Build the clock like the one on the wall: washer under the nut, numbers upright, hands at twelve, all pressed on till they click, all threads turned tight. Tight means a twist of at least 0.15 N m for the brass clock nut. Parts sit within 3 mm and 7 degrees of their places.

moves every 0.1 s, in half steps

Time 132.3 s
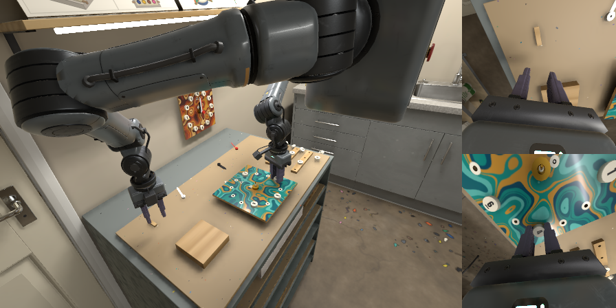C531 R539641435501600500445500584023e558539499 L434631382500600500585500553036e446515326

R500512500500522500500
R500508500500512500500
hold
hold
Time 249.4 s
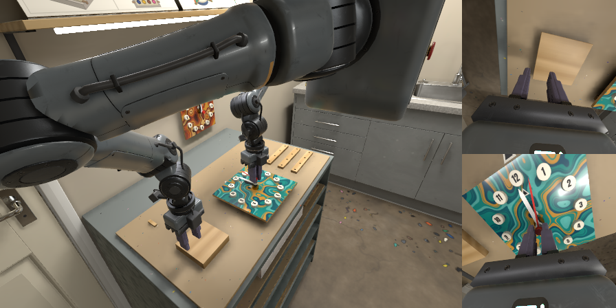C531 R517633426500600499579500562015e544535488 L466631358501600500558500581035e455515300

R499508502502492501500
R500508500500484500500
R500506500500478500500
R500504500500474500500
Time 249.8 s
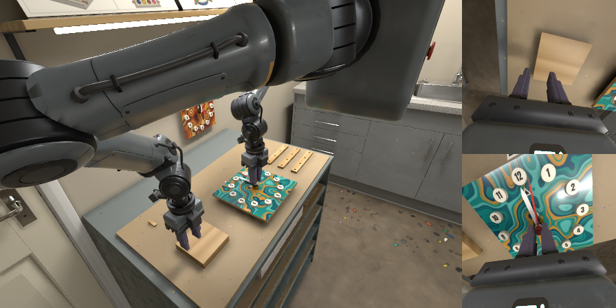C531 R517634426500600500572500570015e544535488 L466631358501600500558500581035e455515300

R500504500500474500500
R500504500500476500500
R500504500500486500500
hold
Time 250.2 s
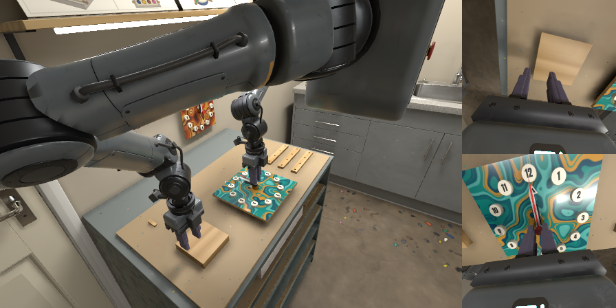C531 R517634426500600500559500581015e543534487 L466631358501600500558500581035e455515300

hold
R500504500500500500510
R500504500500500500507
hold
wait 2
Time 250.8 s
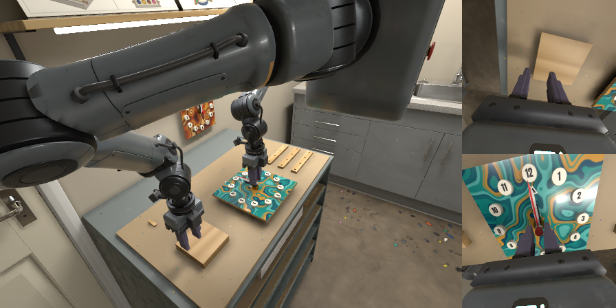C531 R517635426500600500559500581022e543534487 L466631358501600500558500581035e455515300

hold
R500496500
R500486500
R500476500
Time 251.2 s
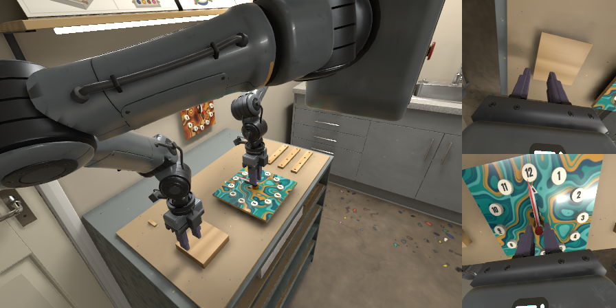C531 R517634426500600500559500581022e543533488 L466631358501600500558500581035e455515300

R500482500
R501496498
hold
R500502500501500498488
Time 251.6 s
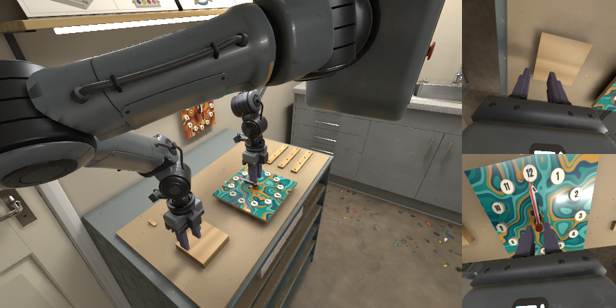C531 R517632426500600500559500581022e543532488 L466631358501600500558500581035e455515300

hold
R500500500
hold
hold
